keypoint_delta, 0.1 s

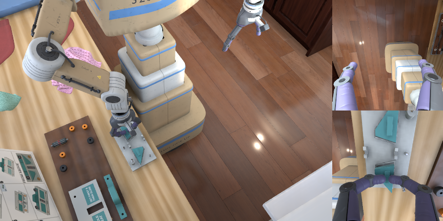R -160 1029 504, 0 100 0, -86 0 -50, 5, tips 0 -12 129, 0 9 130. L 264 806 760, 0 100 0, -87 0 -50, 126, tips 0 75 146, 0 -74 147. Base. Camera 1778, -1 86 50, 100 1 0

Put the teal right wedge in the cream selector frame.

R499502499496501500504501504t500504498i500495497 L500500500 B500500500
